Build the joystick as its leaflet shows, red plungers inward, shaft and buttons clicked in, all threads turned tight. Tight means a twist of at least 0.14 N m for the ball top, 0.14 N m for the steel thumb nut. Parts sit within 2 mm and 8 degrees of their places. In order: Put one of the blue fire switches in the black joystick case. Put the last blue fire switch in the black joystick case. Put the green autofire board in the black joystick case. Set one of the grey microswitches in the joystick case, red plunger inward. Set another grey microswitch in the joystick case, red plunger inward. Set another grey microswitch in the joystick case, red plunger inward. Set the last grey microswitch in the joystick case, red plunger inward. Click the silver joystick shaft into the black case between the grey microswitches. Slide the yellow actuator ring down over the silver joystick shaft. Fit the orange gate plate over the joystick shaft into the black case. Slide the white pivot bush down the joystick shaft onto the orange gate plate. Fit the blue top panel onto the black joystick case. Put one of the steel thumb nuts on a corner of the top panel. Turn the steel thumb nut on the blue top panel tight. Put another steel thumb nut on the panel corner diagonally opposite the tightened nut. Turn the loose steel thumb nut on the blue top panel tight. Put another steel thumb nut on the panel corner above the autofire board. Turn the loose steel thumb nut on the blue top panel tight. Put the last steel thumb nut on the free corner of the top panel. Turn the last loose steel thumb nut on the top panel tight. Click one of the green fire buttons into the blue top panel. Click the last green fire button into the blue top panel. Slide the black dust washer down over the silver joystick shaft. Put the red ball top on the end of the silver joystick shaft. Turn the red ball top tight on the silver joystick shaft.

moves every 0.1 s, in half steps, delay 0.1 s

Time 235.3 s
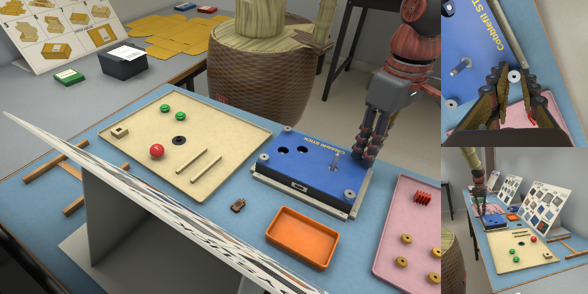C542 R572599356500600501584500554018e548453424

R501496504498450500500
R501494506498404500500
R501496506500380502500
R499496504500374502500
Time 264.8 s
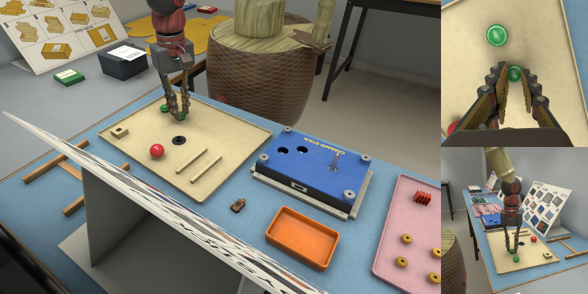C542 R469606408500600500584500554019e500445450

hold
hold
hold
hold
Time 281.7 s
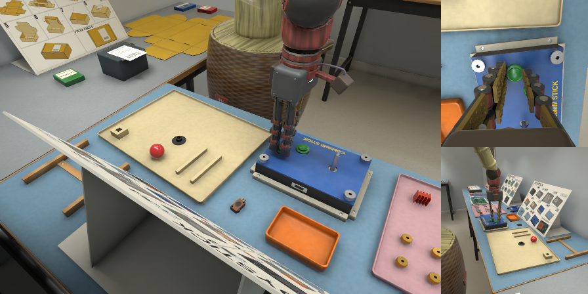C542 R531598364500600501562500579025e529447431

hold
hold
R490480508500494500500
R474464512500486500500
R441460523498468500500
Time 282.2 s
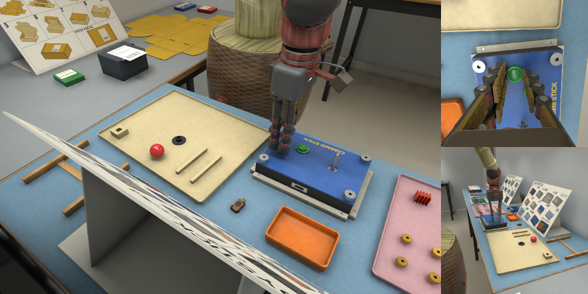C542 R530596365499600501559500581025e529447432

R409472533500450500500
R388484538500438500500
R379492538500432500500
R379498540500430502500
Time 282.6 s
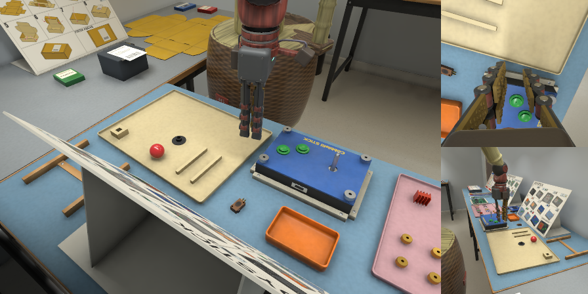C542 R511591371501600500527500596025e522443439

R378498542501430502500
R380502543501432502500
R383508539500434502500
R392530535499440504500
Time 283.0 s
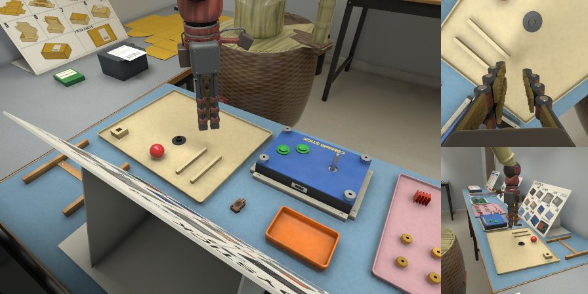C542 R487592379501600500479500598025e512442443

R408548531499448504500
R443558521501466502500
R472552512501484502500
R493532504
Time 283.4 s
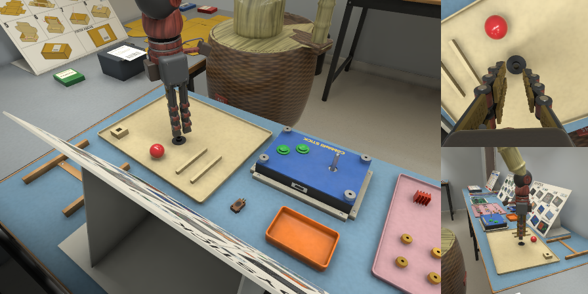C542 R471601384501600500450501587025e502447440

R499510504500498502500
hold
hold
R499510504
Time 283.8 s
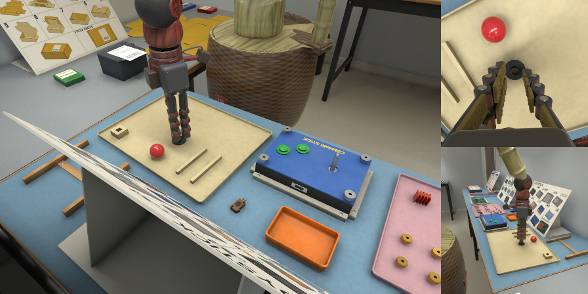C542 R471604384500600500449500586025e500449437

R500522502
R500520502
R500508502
hold
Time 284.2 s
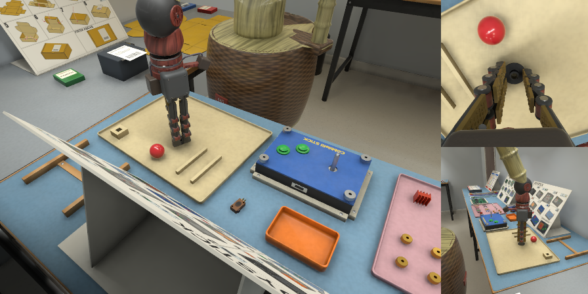C542 R470608384500600500449500586025e499451435

hold
hold
R500498502500500500483
hold
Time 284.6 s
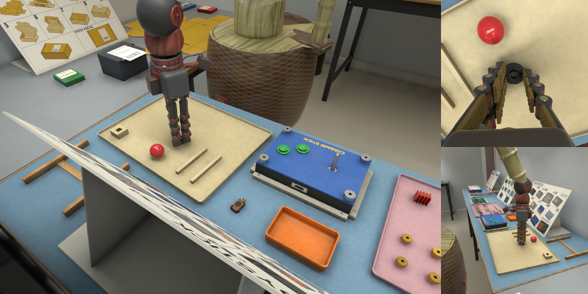C542 R470608384500600500449500586025e499451435

hold
hold
hold
hold
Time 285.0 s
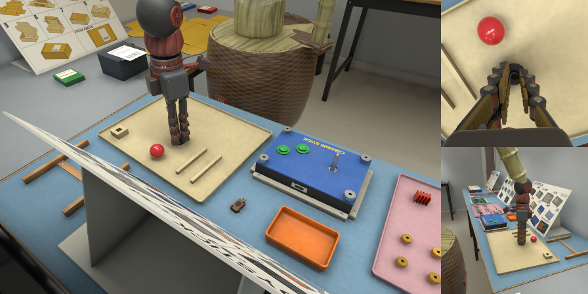C542 R470608384500600500449500586013e499451435

hold
hold
R501496502500500500495
R501496502500500500504
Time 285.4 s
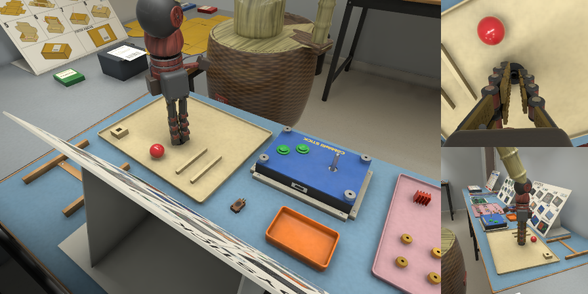C542 R470608384500600500449500586012e499451435

hold
hold
hold
hold
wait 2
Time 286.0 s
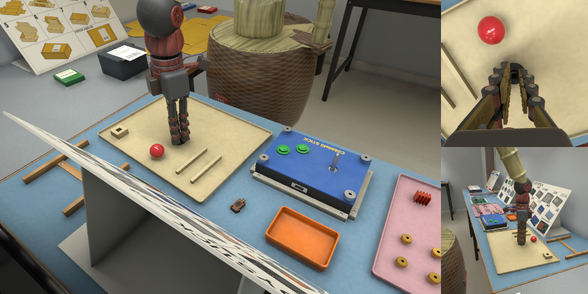C542 R471608384500600500449500586011e499451435

hold
hold
hold
R501472502
R504444501
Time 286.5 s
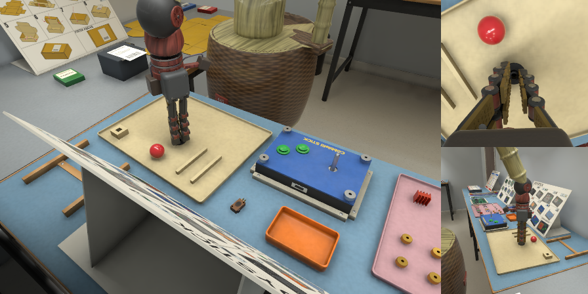C542 R471608384500600500449500586011e499451435

R515410498498494500500
R532396494500486500500
R559398479500474500500
R584420469502464500500
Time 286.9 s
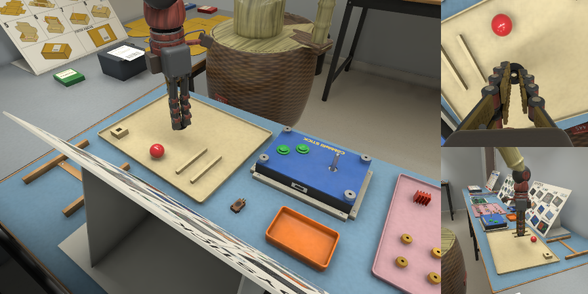C542 R473593383500600499445501584011e505443444

R603450459502456499500
R614476456502452499500
R619492453500450498500
R621496454499448498500
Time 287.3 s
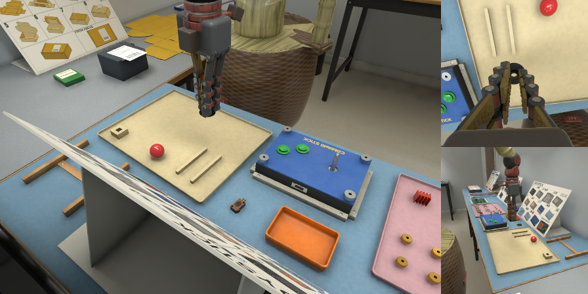C542 R493582375499600501424499565011e515439447

R622496456499448498500
R622498456500448498500
R622498456500448498500
R623498454501448496500
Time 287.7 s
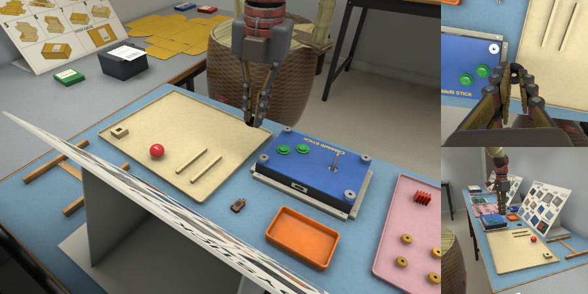C542 R517581365498600501406498534011e524440442

R620500455499448496500
R618504457499450498500
R606512462499456498500
R588520468500462498500
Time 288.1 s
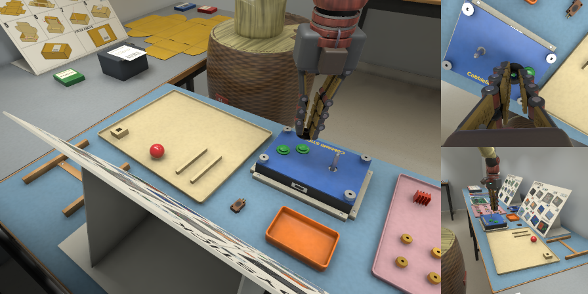C542 R541582356499600501400499499011e533443435

R556526481500474498500
R527526492
R508520500499496498500
R501512502
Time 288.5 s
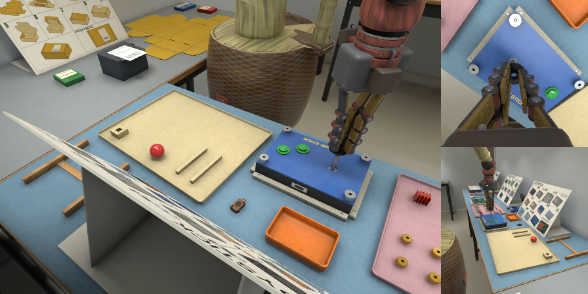C542 R554587351499600501402499481011e539448428

R501506502
hold
R501498502
hold
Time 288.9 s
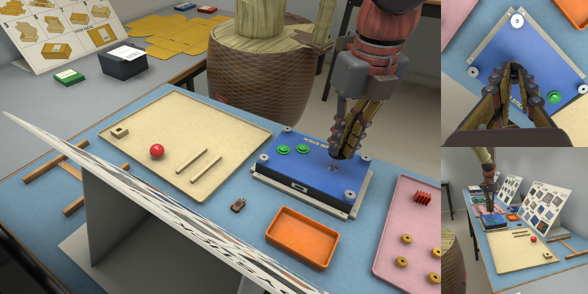C542 R554589351500600501402500480011e539449427

hold
hold
R500498502500502500500
R500500502500512500500
R500502502500524500500
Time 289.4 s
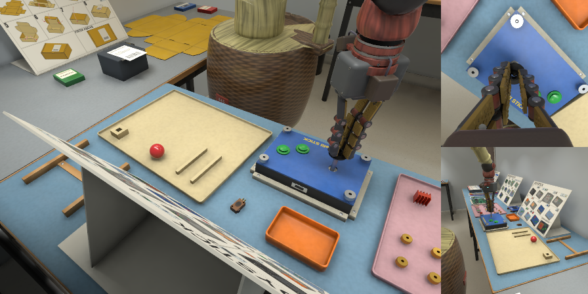C542 R554589350500600501402500481011e539449427

R499502504500532500500
R499500504498534500500
R499500504498534500500
R499500504500530500500
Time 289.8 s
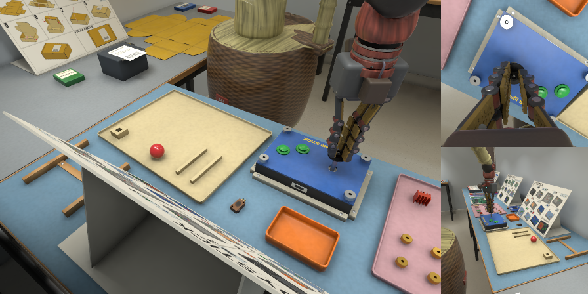C542 R554590350500600501400500503011e539449426

R501500504500518500500
R501498502500508500500
hold
hold
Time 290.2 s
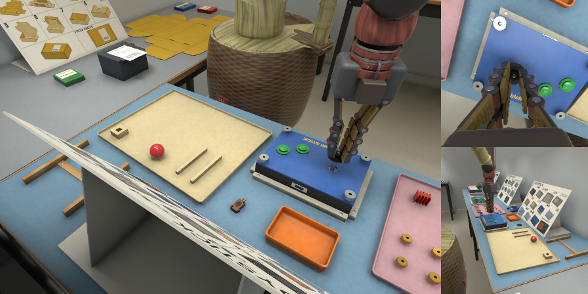C542 R554591351500600501401500515011e539449426

R499510504
R499524504
R499534504
R500530502
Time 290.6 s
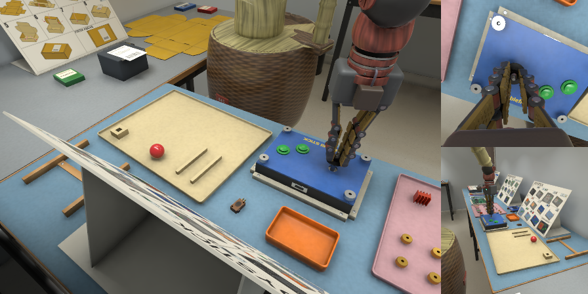C542 R554594351500600501401500515011e539451425

R500522502
R500514502
hold
hold
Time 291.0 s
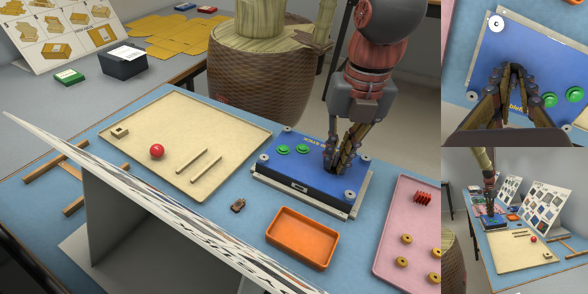C542 R554599351500600501401500515011e540453422

hold
R500498502500500500510
R500498502500500500508
hold
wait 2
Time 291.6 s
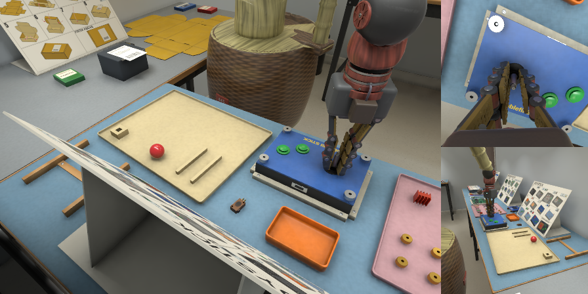C542 R554599350500600501401500515016e540454421

R501496504
hold
hold
hold
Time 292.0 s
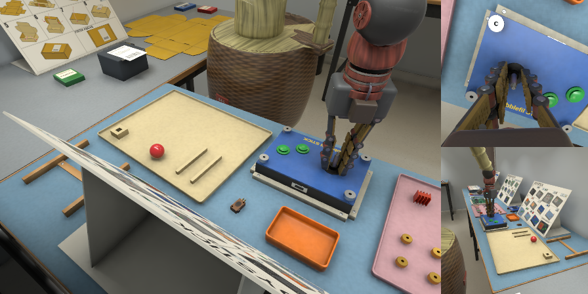C542 R554599351500600501401500515020e540453422

R500474502
R497448503500498500500
R478422507498488500500
R451418515500476500527
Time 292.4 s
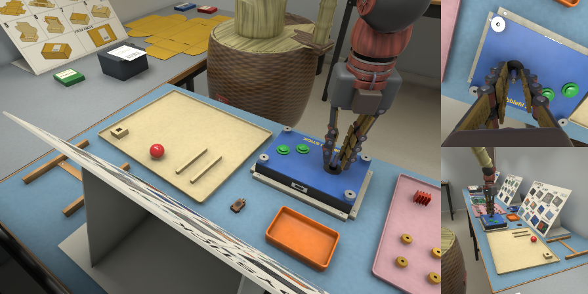C542 R553593351500600501401500514020e539451424

R415438520500460500500
R387468526500446500500
R371490530501438502500
R369496530501436502500
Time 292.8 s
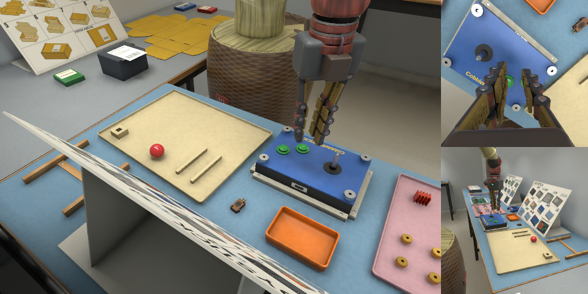C542 R535583355501600500401501483025e531444433

R371498530500436502500
R371498530500436502500
R369498530500434502500
R369498530500434502500
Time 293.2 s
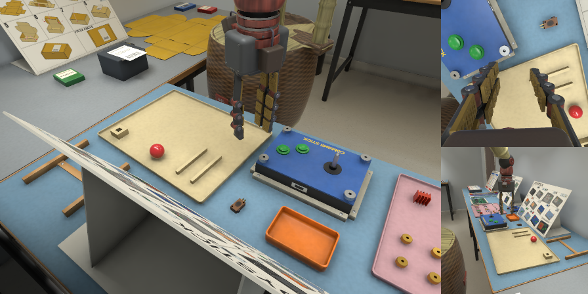C542 R509582360501600500419501442047e521442437

R369498530499436504500
R369500531499436504500
R371504530499436504500
R373514529500438502500
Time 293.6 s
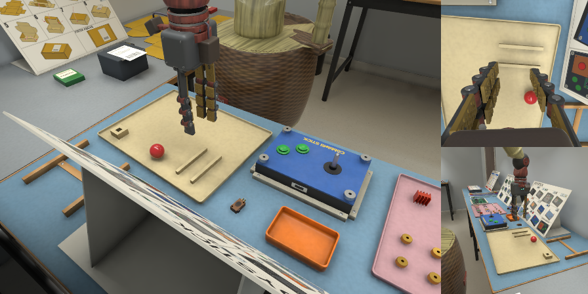C542 R479583367501600500458500409047e508443439

R389538524501446502500
R410560521501456504500
R445568515499472504500
R473560508500486502500
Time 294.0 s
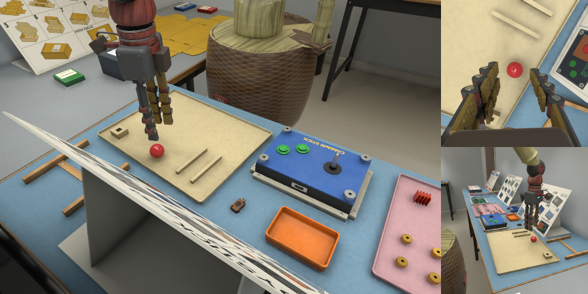C542 R462592370501600500487500401047e499447436

R493536504
hold
hold
hold
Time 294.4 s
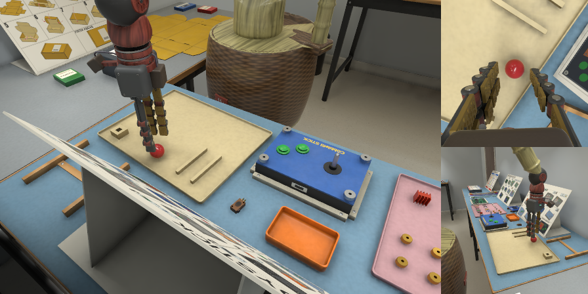C542 R460598370501600500490500400047e496451432

R499514504
R498530501
R500540502
R500534502500500502500
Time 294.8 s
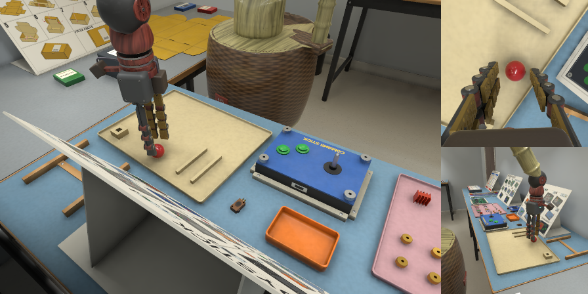C542 R460602371500600500490500401047e495453431

R501522504
R501508504
hold
hold
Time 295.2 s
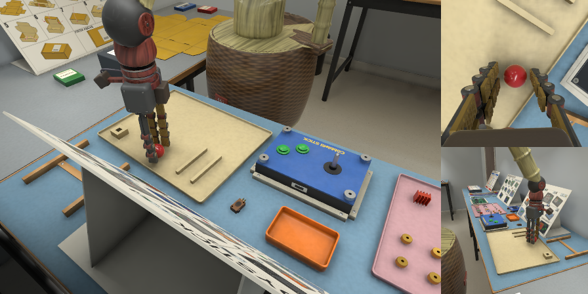C542 R460607371500600500490500400047e493456428

R500496502500500500479
hold
hold
hold
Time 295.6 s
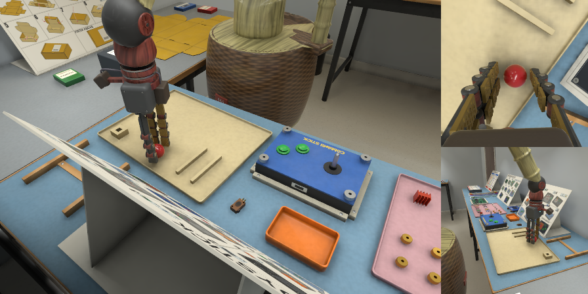C542 R460607371500600500490500400042e493456428

hold
hold
hold
hold
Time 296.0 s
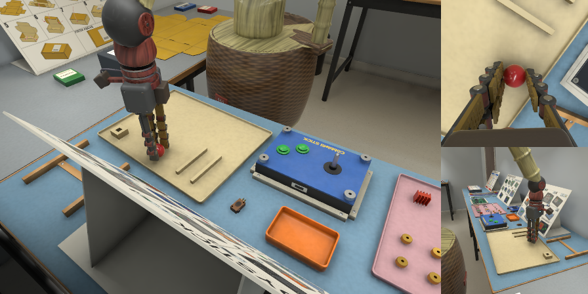C542 R460607371500600500490500400032e493456428

hold
R500498502498500500492
hold
hold
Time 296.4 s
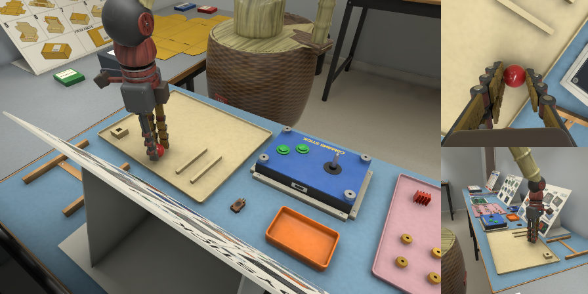C542 R460607371500600500490500401031e493456428

hold
hold
hold
hold
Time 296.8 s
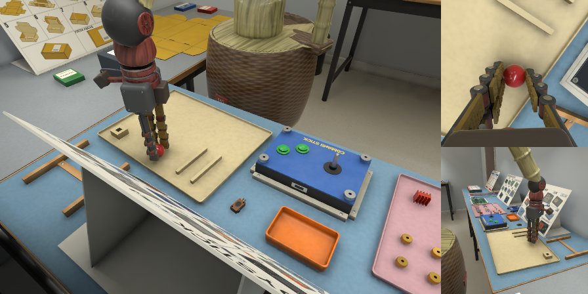C542 R460607371500600500490500401031e493456428

R501472502
R506442501500498500500
R519406498500490500500
R537392499502482500500
R566396490500468500500
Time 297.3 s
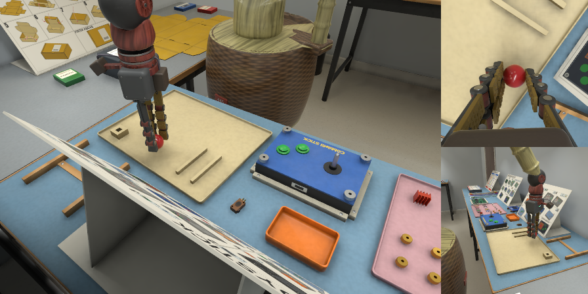C542 R461597370500600500493500400031e497450433

R595420484500454498500
R615452477502444499500
R626478475502438499500
R630494474500436498500
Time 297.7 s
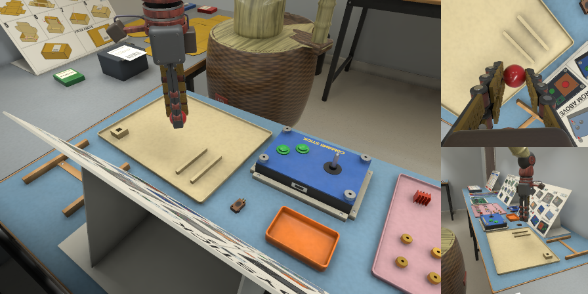C542 R478581367499600500521500402031e509442440

R630496474500434498500
R631496477500434498500
R631498477500434498500
R631500477499436496500
